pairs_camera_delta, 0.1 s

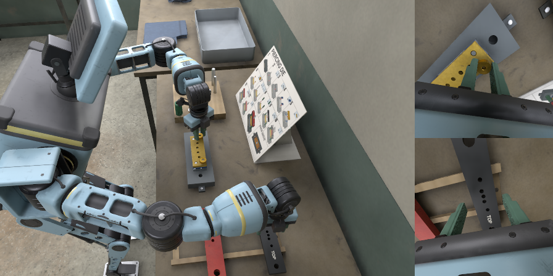R 197 285 909, 1 67 75, 99 -9 6, 66. L -30 -12 1157, 1 66 75, 74 -50 44, 23. Base. Camera 1757, -1 -67 -75

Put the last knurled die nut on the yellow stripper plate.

R: position x=+0 y=+0 z=+0 | L: position x=+0 y=+1 z=+1 rotation rx=+0.1 ry=+3.7 rz=+4.1 grip=-23 | base forward=+0 left=+0 turn_left=+0.0
